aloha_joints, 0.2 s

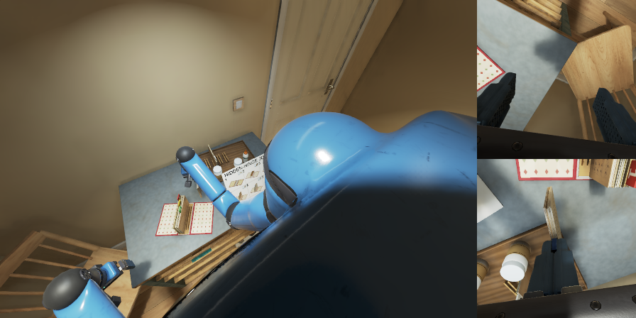R joints 4 16 99 -4 -109 32, 543 -265 188, 10 -8 -99, 61 79 0, 4. L joints -4 -2 125 0 -112 1, 433 191 202, 19 -1 -98, 5 100 0, 94. Torso joints 830. Base. Head -50 50. Camera 80 -59 902, 41 -49 -77, -77 -64 0
[-0.070, -0.039, 2.183, -0.002, -1.949, 0.021, 1.00, 0.072, 0.286, 1.727, -0.077, -1.904, 0.555, 0.04, 0.830, 0.000, 0.000, 0.000, -0.873, 0.879]

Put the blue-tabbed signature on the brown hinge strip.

[-0.071, -0.039, 2.182, -0.002, -1.948, 0.022, 1.00, -0.024, 0.218, 1.816, -0.088, -1.942, 0.706, 0.04, 0.830, 0.000, 0.000, 0.000, -0.872, 0.879]
